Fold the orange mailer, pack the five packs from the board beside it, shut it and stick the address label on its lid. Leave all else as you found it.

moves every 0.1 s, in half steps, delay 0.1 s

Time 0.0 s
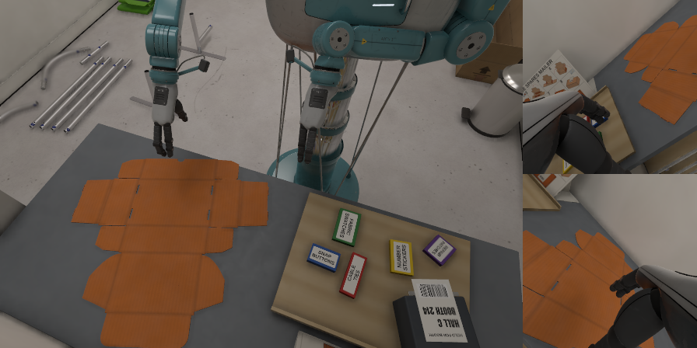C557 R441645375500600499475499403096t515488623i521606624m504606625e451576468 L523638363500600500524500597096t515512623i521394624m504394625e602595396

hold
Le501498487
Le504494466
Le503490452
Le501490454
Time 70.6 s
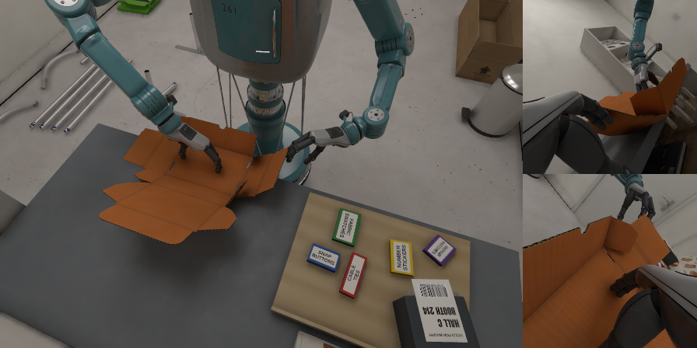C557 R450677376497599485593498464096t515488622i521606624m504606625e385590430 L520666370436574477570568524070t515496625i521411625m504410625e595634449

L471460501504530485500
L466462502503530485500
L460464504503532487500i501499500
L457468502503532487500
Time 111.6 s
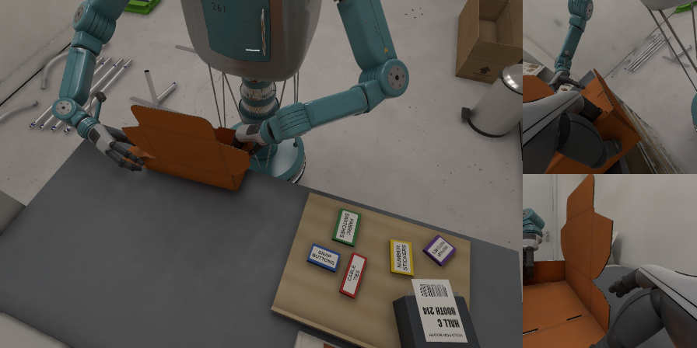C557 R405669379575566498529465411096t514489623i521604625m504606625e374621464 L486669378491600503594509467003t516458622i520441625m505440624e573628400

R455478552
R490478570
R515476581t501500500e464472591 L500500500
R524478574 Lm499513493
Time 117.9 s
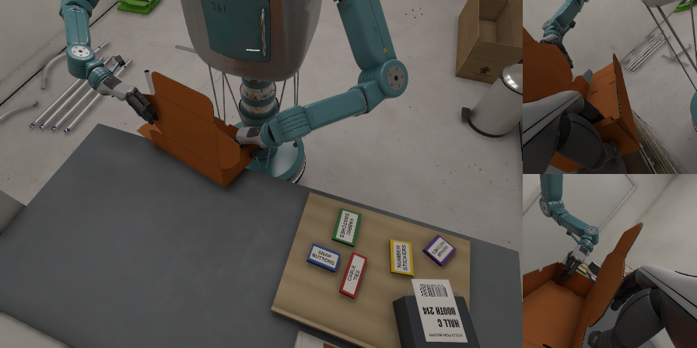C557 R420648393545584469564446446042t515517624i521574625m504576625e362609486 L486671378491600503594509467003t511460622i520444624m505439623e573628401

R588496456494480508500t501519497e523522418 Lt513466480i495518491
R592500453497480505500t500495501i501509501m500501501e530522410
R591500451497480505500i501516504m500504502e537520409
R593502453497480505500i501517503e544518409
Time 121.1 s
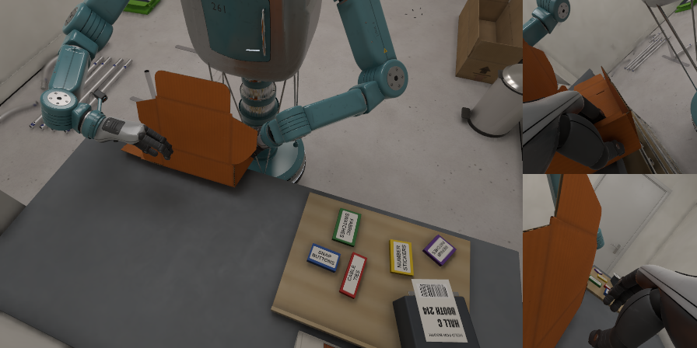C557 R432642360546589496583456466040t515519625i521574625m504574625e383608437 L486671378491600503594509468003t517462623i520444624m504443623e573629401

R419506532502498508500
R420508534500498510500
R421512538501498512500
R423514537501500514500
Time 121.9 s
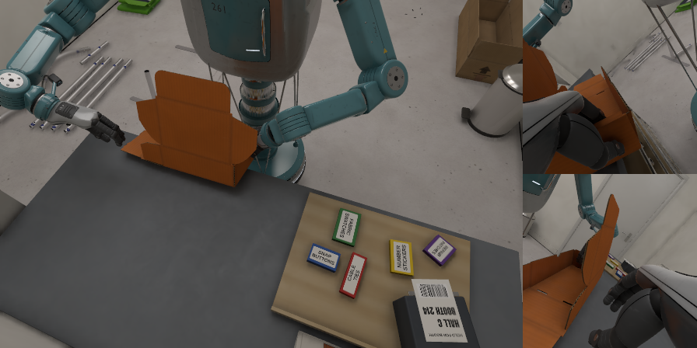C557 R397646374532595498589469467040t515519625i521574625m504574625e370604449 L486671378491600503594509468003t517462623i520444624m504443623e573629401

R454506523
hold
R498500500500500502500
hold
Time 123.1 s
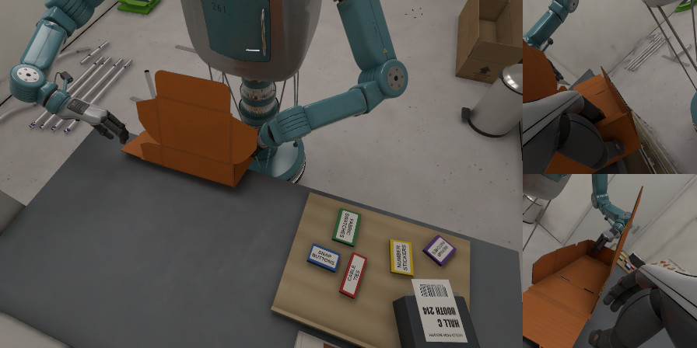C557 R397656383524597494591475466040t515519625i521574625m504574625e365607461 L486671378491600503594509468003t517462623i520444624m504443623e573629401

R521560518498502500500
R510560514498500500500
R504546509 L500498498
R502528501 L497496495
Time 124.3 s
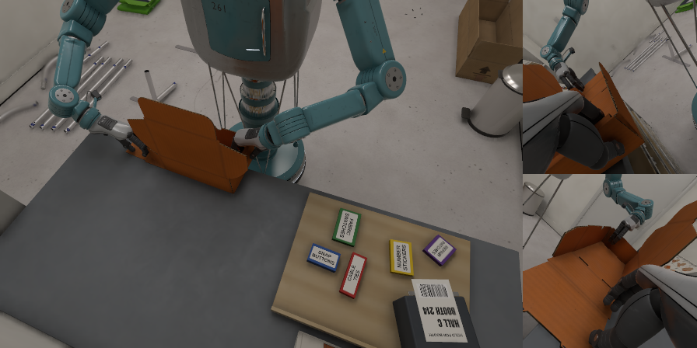C557 R402675387522597491591476465040t515520624i521574625m504574625e369614463 L486670375492600504594509468003t517462623i520445623m504442624e571628399

R502512501 Lt506465480i500522489m501511494
hold
Rt500502500i500498500m500497499
Rt500504500i500496500m500495500 L500502498
R501506506500500498500 L500504498
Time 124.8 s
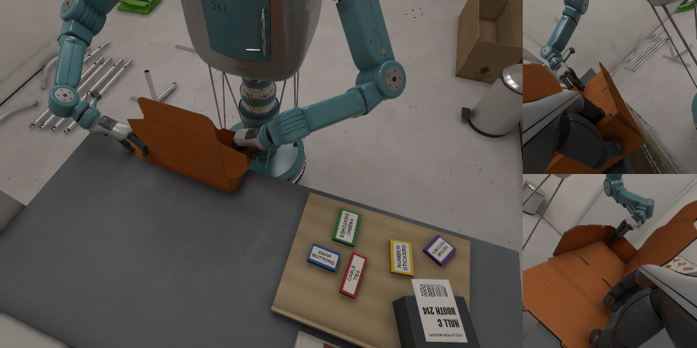C557 R402676387522597492591477465038t515520624i521573625m504573625e369614463 L486670375492600504594509468003t518462623i521445624m505442623e571628399

R499480521497502495500t501507500i500497500m500499500
R497452538494506491500t503523494i500487497m500493498
R497440546490510486500t504535487i499477493m501488496
R501444547485514481500t499495501i500502501m500501501
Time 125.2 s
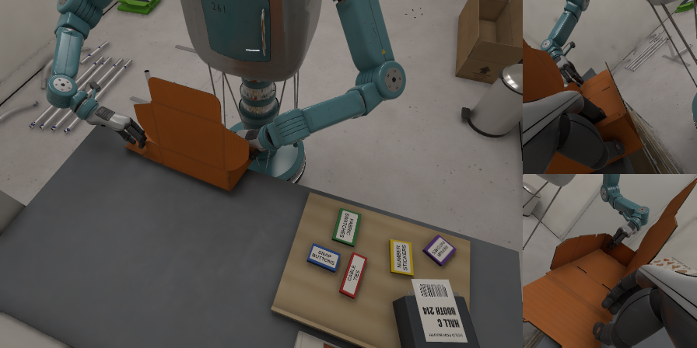C557 R401669392525596488589472463014t516536622i521563624m504567624e366613470 L485671375491600503594509468003t517462623i521445624m505442623e571628399

R508450541483516480500t498482505 L500502500
R515452536483518480500
R513468519490512484500
R506488507
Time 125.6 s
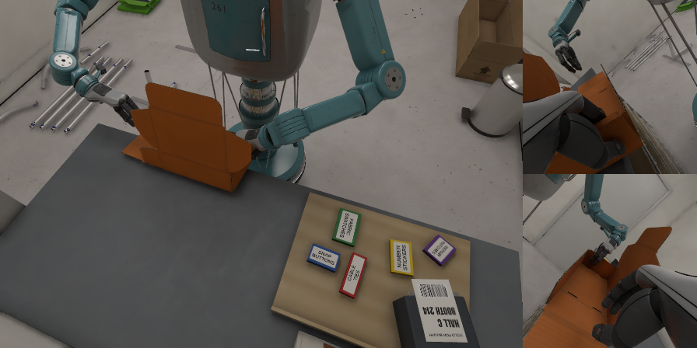C557 R404659400536590474579456457028t515526624i521568625m504569626e361608487 L485671375491600503594509468003t517462623i521444624m505443623e571628400

hold
R500500500500500500500
R495514489495504495500
R489536470488508486500
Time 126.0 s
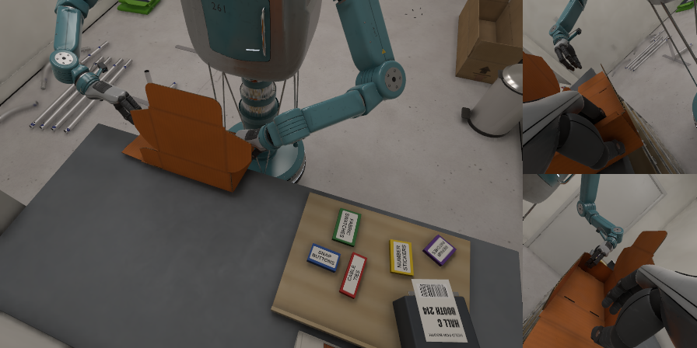C557 R404658399537589472578454457030t515524624i521569625m504569626e361608489 L485671375491600503594509468003t517462623i521444624m505443623e571628400

R483552457485512481500
R480556453485514481500
R485548464488510486500
R494532483 L499500496
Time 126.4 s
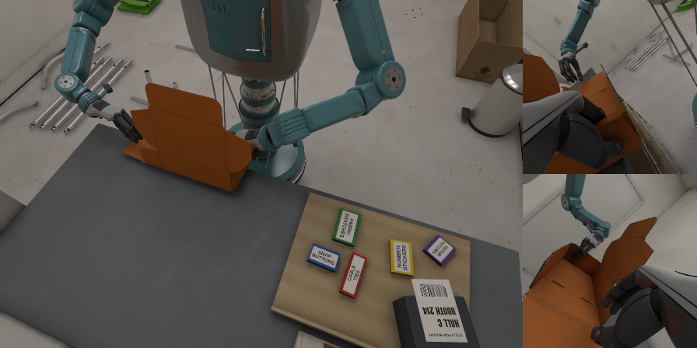C557 R401668390546580461567440456030t515524624i521569625m504569626e368619484 L485671375492600503594509468003t517462623i521444624m505443623e571628400

R499522494498502500500
R499518496 L497500497
R497520497 L497500497
R497520497500500500500 L497500495
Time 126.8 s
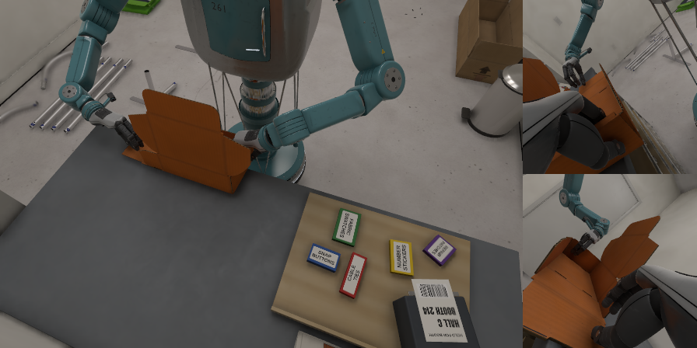C557 R401673389546579459566439456029t515525624i521569625m504569626e371624481 L485671374492600503594509468003t518462623i521445624m505443623e571628399

R499516496
Rt500497501
R502506500
Rt499494502
Lt506465481m499511494
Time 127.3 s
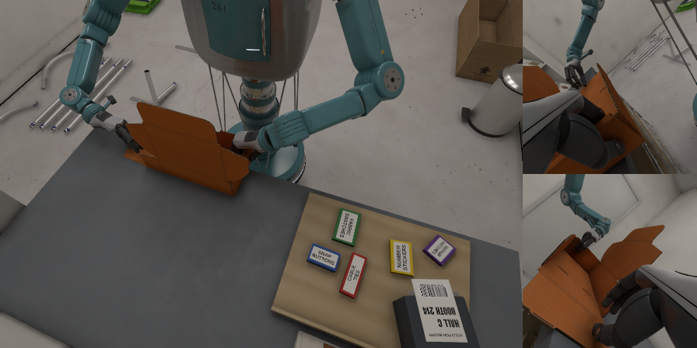C557 R400675388546579459566439456026t516528624i521569625m504569626e373625479 L485671374492600504594509468003t518462623i521445624m505443623e570628399

Rt499493501 L500500500495500503500t505470485i499518492m499509495
Rt499492501 L500500500489500505500t504474488i499516493m500508495
Rt499491501 L500500502485500506500t504477490i499514494m501507496
L500500502485500506500t503479491i499513494m501506496
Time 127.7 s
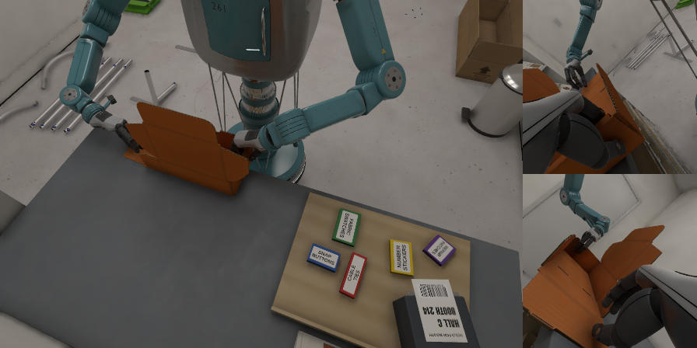C557 R400675388546579459566439456026t516528624i521569625m504569626e373625480 L485671374489599497594509467004t519462623i521444624m504443623e572628400

Rt499490501 L500500502485498506500t503480492i499512495
L500500502485498508500t502481493
Rt498489501 Lt502482493i499511496m500505497
L500500498502500500500
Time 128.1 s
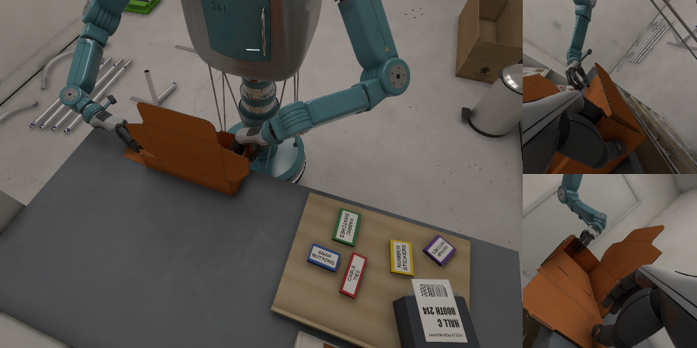C557 R400674388546578459566438457027t515527624i521569625m504569626e373625479 L485671374485598489594510467005t519463624i521444624m505442623e575629403

Rt498489502 L497500497509500496500t502482493i499510496
L497500497513500495500t502483493
Rt498488502 L498498499509500496500
Rt498488501
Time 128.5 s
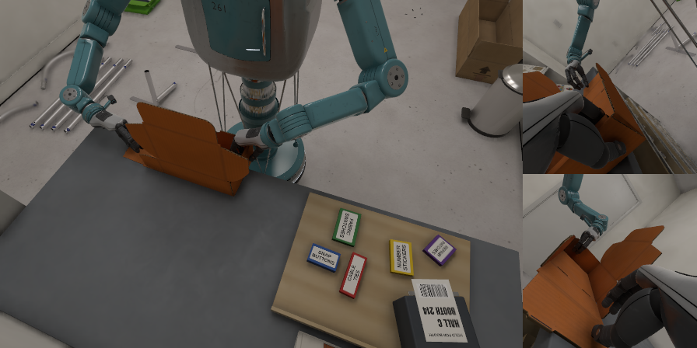C557 R400674388546578459566438457028t515526624i521569625m504569626e373625480 L485671374488599496594510467005t519463624i521444624m505442623e573628401

Rt498487501
hold
Rt498487501
R505486505
R513446509t498486501e472470529
R523416519e462454540
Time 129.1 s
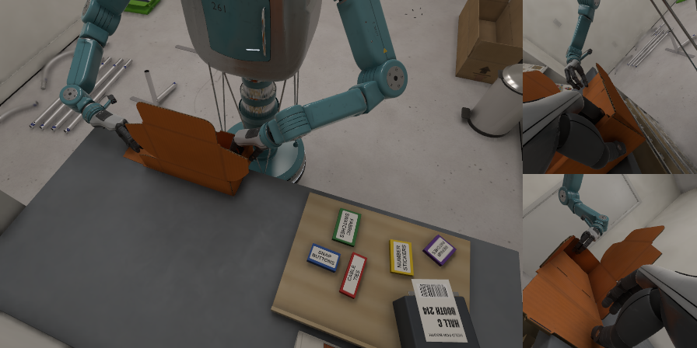C557 R401673388546579459566439456033t514521625i521569625m504569626e372624480 L485671374489599496594510467005t518463624i521444624m505442623e573628401

R537410526t501506500 L502500500500500500500
R544414530t502510499
R545416532t502510499
R533436525 Lt501484494m500504498
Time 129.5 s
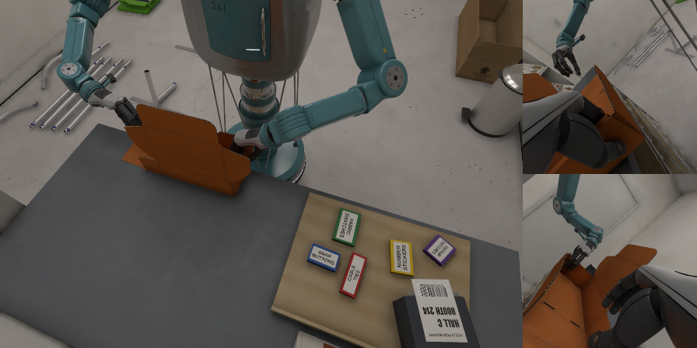C557 R408655393546579459566439456035t514519625i521569625m504569626e365614490 L485671374489599496594510467004t519463624i521444624m505443623e573628401

R517472512
hold
R500500498
hold
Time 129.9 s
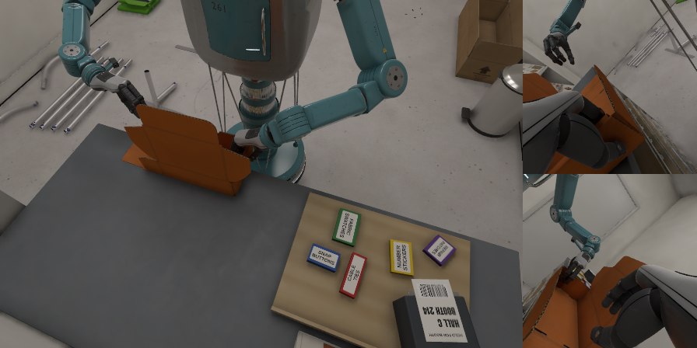C557 R412647397546579459566439456030t515524624i521569625m504570626e362610493 L485671374489599496594510467005t519463624i521444624m505443623e573628401

hold
R535500481500498500500
R570502465e508518455
R587502458502498500500
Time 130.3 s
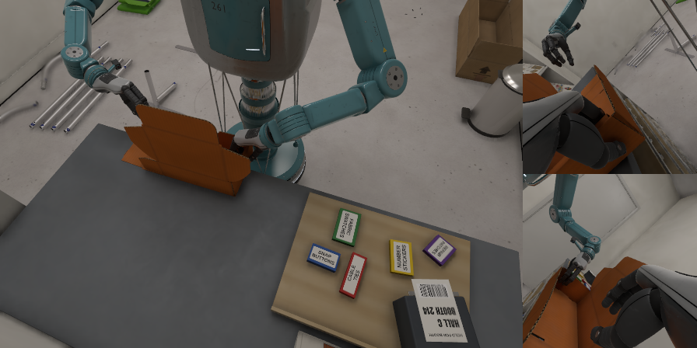C557 R417647394547578459566438457030t515524624i521569625m504570626e363611492 L485671374489599496594509467005t519463624i521444624m505443623e573628401

R585500459502498501500
R585500459500498500500
R584500457500498500500
R584500457500498500500e519510427
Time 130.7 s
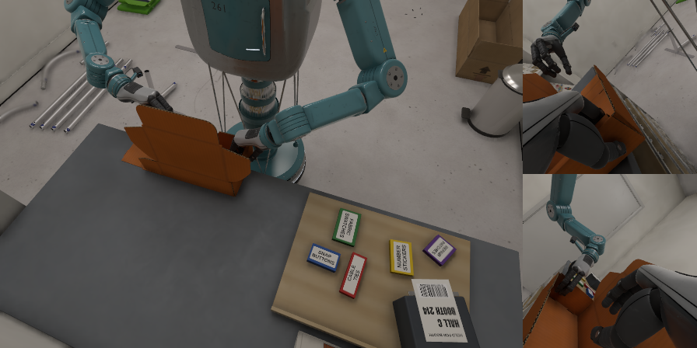C557 R435647385547579460566439458030t515524624i521569625m504570626e366615479 L485671374489599496594509467005t519463624i521444624m505443623e573628401

R582500457498498500500
R579502454500498500500
R578504450
R577506446
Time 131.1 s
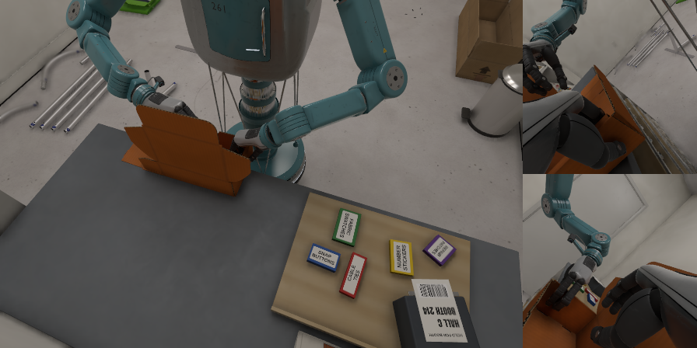C557 R453647375548579461567439459030t515524624i521569625m504570626e371618463 L485671374489599496594509467005t519463624i521444624m505443623e573628401

R575508445e545500423
R576510447
R578512448
R579516454
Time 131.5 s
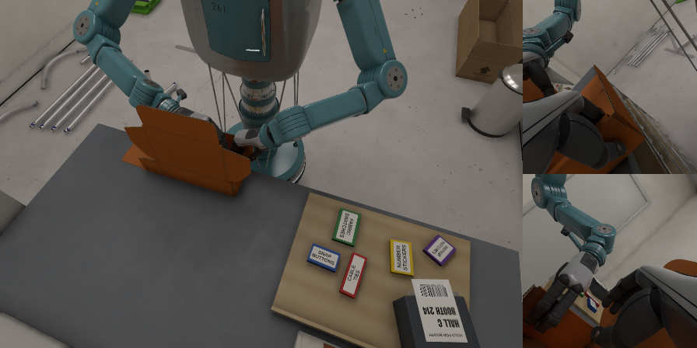C557 R470649364548579461567438459030t515524624i521569625m504570626e382619447 L485671374489599496594509467005t519463624i521444624m505443623e573629401

R575518461
R548512476
hold
hold
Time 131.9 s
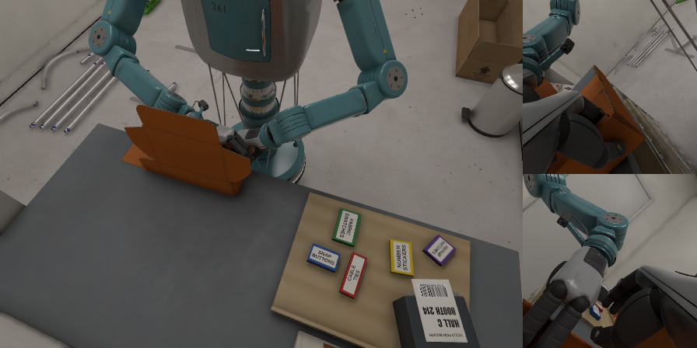C557 R483652357548579461567439459030t515524624i521569625m504570626e394621437 L485671374489599496594510467005t519463624i521444624m505443623e573629401

R498500500
R500504500
R500518500
R499530502500498500500
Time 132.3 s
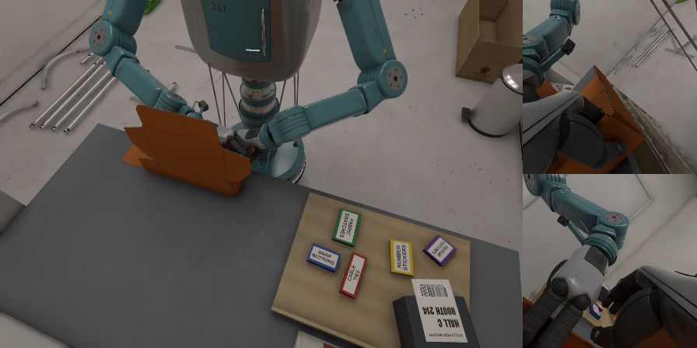C557 R483653357548579461567438459030t515524624i521569625m504570626e394621437 L485671374489599496594510467005t519463624i521444624m505443623e573628401

R499534502
R500532502 Lt500483494i499511496
R500526502t500494502 L498496499
Rt499489503
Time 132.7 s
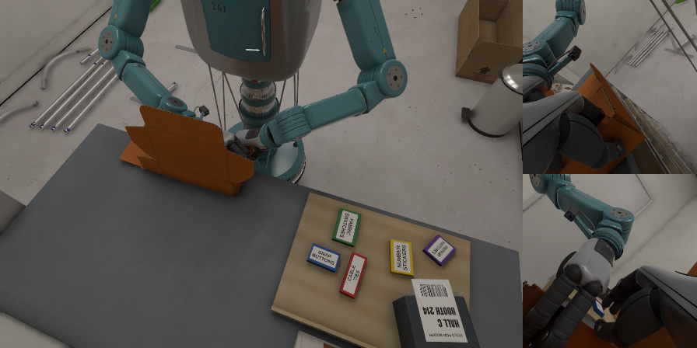C557 R483657358549578461567438460019t516535622i521569625m504570626e398625439 L485671374489599496594509467005t518463624i520444624m505443622e573629401

Rt498484503 Lt500481493i500511496m500504499
Rt498481504
Rt498479504
Rt498477503
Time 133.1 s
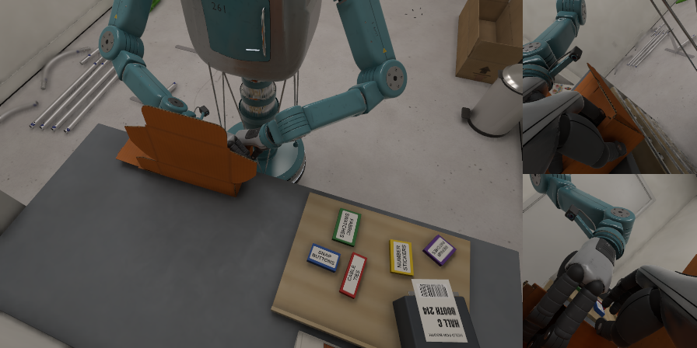C557 R483657358549578461567438459020t516534623i521569625m504570626e398625439 L485671374489599496594510467004t518463624i521444625m505444623e573629401

Rt498476503
R496520501t498474503
R492522502t498474502
R493524504t497473502
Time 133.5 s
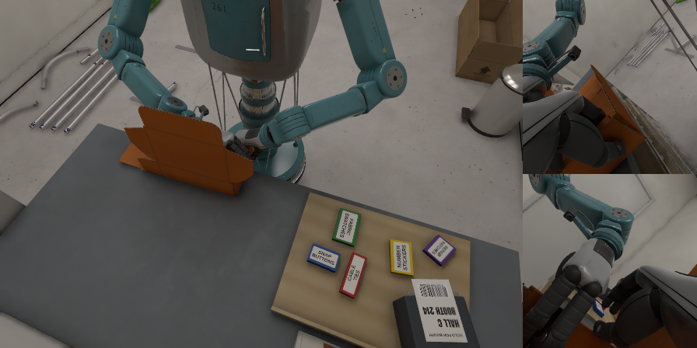C557 R482656357549578461567438459023t516531623i521569625m504570626e397625439 L485671374489599496594510467004t518463624i521444625m505443623e573629401

R493524504t497472502 Li499512495
Rt497471502
R493524504t497469501
Rt496468501
Rt496467501
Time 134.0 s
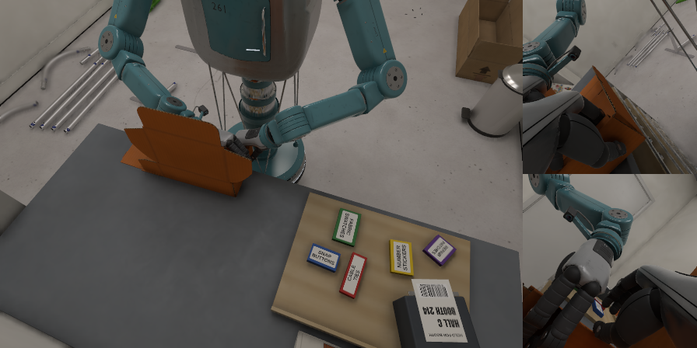C557 R482656358549578461567438460023t516531623i521569625m504570626e397625440 L485671374489599496594510467004t518463624i521444625m505443623e573629401

Rt496466501 Lt500486495i500510496m500503498
Rt496464500 Lt500495499i500503499m500501500
Rt496463500 Lt500501500i500499500m500499500
Rt496463500 Lt500501500i499499500m500499500
Rt496462499 Lt500502500i500499500m500498500
Lt500502500i500498500m500498500
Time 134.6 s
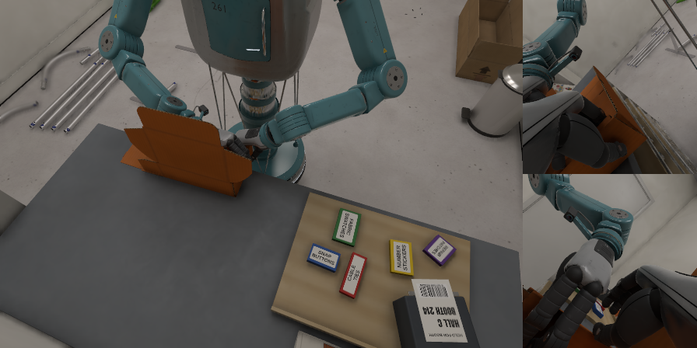C557 R482656358549578461567437460025t515529624i521569625m504570626e397625440 L485670374488599496594510467008t518465625i521442625m505441624e573629401

Rt497463499 Lt499506500i500495500m500494500
Rt497465499 Lt498506500i500494500m500494501
Rt498466500
Rt498467500 Lt498502500m500499501
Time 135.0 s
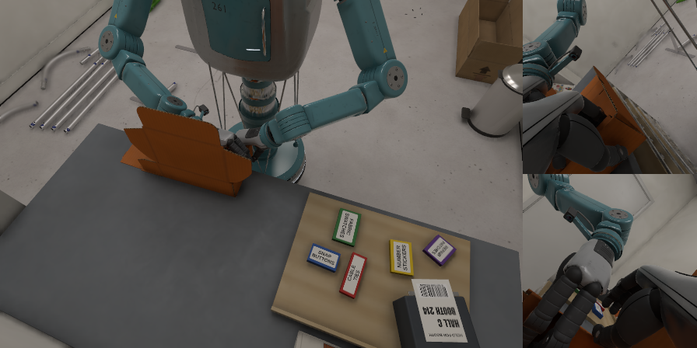C557 R483655358549578461567437460027t515527624i521569625m504570626e397625440 L485670374488599496594510467018t518470625i521437625m505436624e573628401

Rt498469500
hold
Rt499469500
Rt499470500
R491528504
Rt498470501
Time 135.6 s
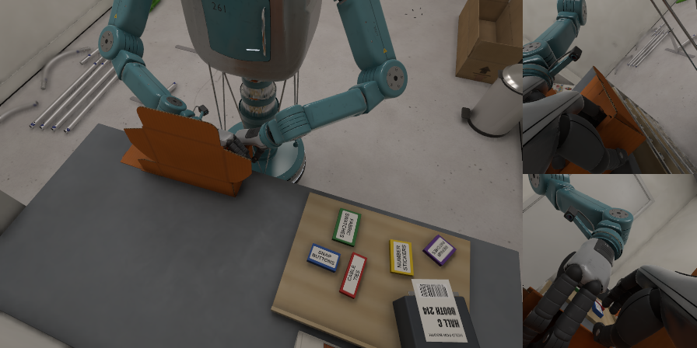C557 R482656357549578461567438460025t516529623i521569625m504570626e397625440 L485671374489599496594510467022t516471625i521435625m505435625e573629401

Rt498471501
hold
Rt499472501
Rt499472502 L500502498
L499504496
Rt499473502
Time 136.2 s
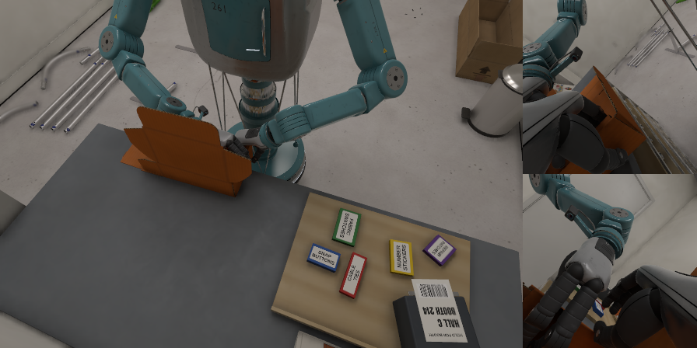C557 R482656358549578461567438460024t516530621i521569625m504570626e397626440 L485671374489599496594510467022t516471625i521435625m505435625e573629401

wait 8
Rt499473503
hold
hold
hold
hold
hold
hold
Rt499472502
hold
hold
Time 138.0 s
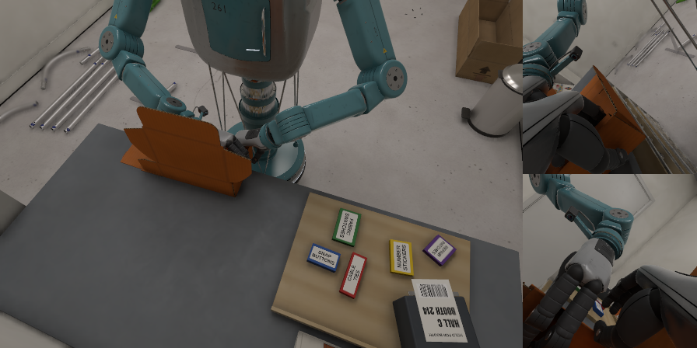C557 R482657358549578461567438460024t516530620i521569625m504570626e397626440 L485671374489599496594510467022t516471625i521435625m505435625e573629401

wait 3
Rt499473503
hold
Rt499474503
R493526504
R493528504
R493530506
R493532506t499473503
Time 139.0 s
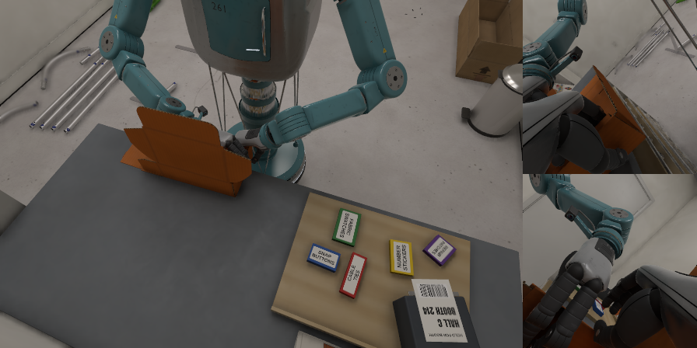C557 R482657358549578461567438460023t517531620i521569625m504570626e397626440 L485671374489599496594510467022t516471625i521435625m505435625e573629401

Rt499472503
hold
Rt499470504
hold
Rt499469504
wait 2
Rt498469504
hold
Rt499468504
hold
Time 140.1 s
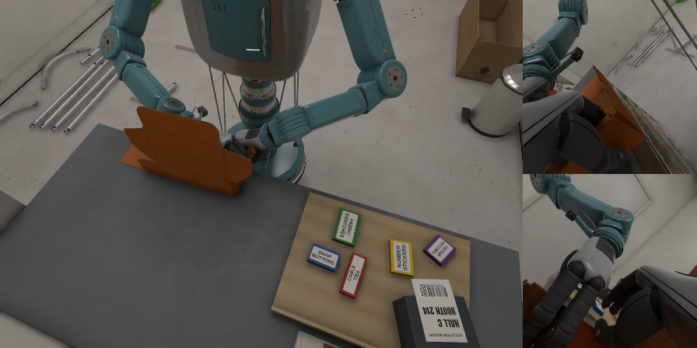C557 R481657358549578461567438460022t517532620i521569625m504570626e398626441 L485671374489599496594510467022t516471625i521435625m505435625e573629401

hold
hold
hold
hold
hold
Rt499469504
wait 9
R497520505501498504500
R499510504e496494499
R499500504500496502500e495490495
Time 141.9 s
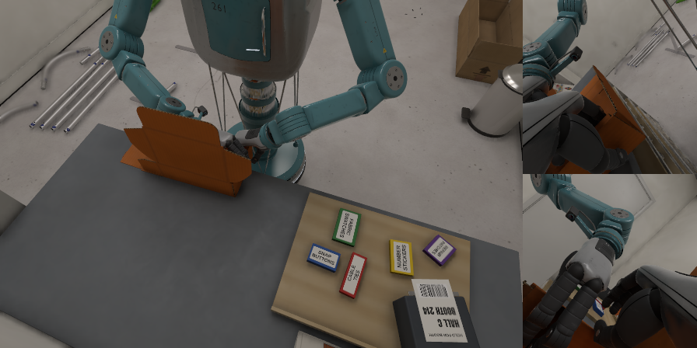C557 R482656358549578461568438460024t517530621i521569625m504570626e397626440 L485671374489599496594510467022t516471625i521435625m505435625e573629401

R499494504t499473502
R498484507t500479501
R498478507t500485501
R495482505t501493500
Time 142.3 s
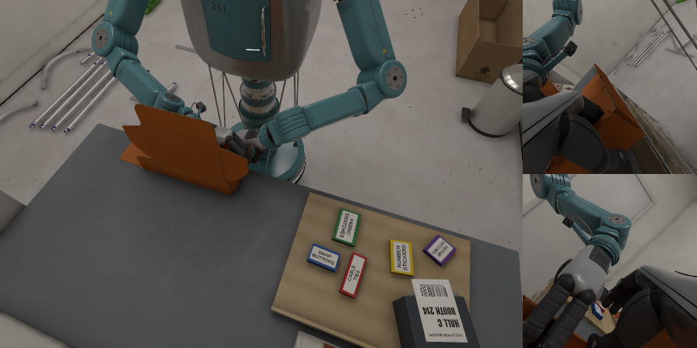C557 R481652359549579462569439461047t516507624i521569625m504570626e394621438 L485671373489599496594510467022t516471625i521434626m505434625e573628401

Rt499512501 Lm499501500
Rt499517501
Rt499515501 Lt499500500
Rt500509500
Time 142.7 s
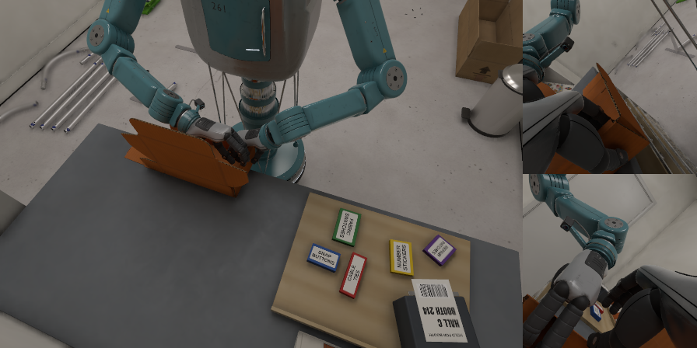C557 R481651359549579462569439461036t515518625i521569625m504570626e393620438 L485671373489599496594510467023t516472625i521434626m504434625e573628401

Lt499499500i500503500
L502502500i500506500
L506502499t500498500i500501500
L508500498t501490497i500504498m501503499
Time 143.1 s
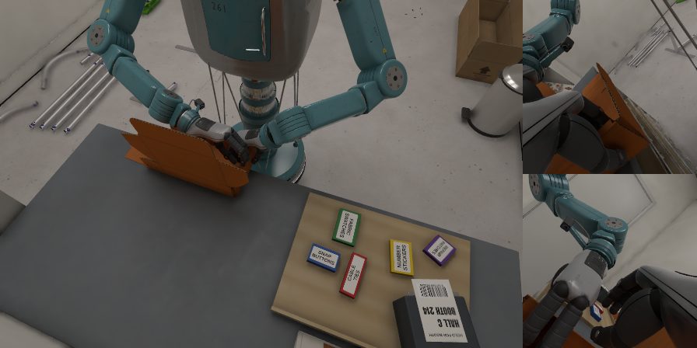C557 R481651359549578462569438461030t515524625i521569625m504570626e393620438 L485671373489599496594510467021t515472625i521436626m504435625e573628401

L506500499t502483495i500508497m501505498
Lt502479492i500513495m501507497
Lt501484495m500506498
Li499511496m500506498
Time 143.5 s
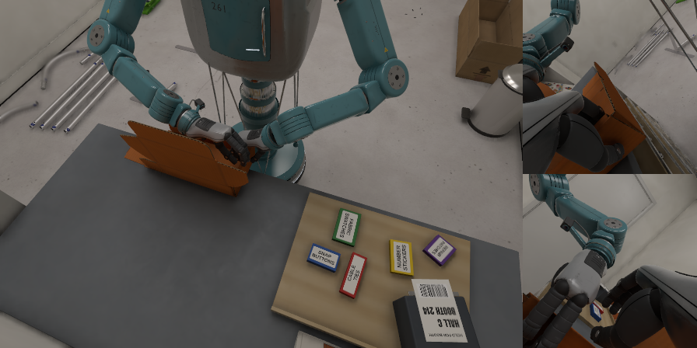C557 R481651359549578462569438461030t515524624i521569625m504570626e393620438 L486671373489599496594510467009t516462622i521439624m505438624e574628401

hold
Lt501488496i499511497m500506498
Lt501487496
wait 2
Lt501485495i499512496m500507498
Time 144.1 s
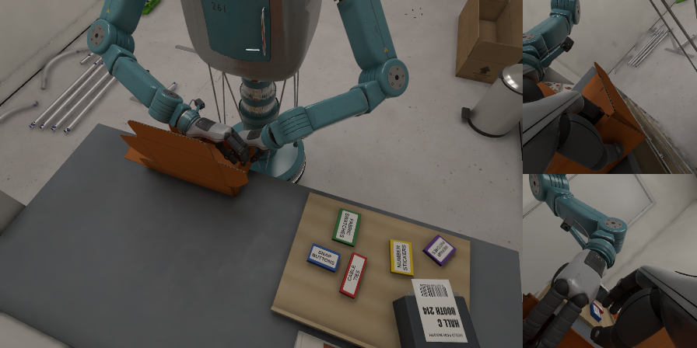C557 R481651359549578462569438461030t515524624i521569625m504570626e393620438 L486671373489599496594509467007t515462623i521441625m504439624e573628401

hold
hold
hold
Lt502481492i500514494m501508496
Lt504469484i499522489m501512494
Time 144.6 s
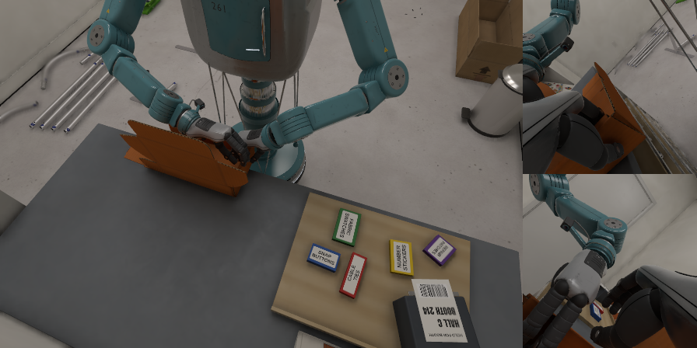C557 R481651359549578462569438461030t515524624i521569625m504570626e393620438 L486671373489599496594510467006t515462623i520441625m504440625e573628401

Lt505467482i499524488m501513494
L500500502t504467482m500513494
hold
L502500500
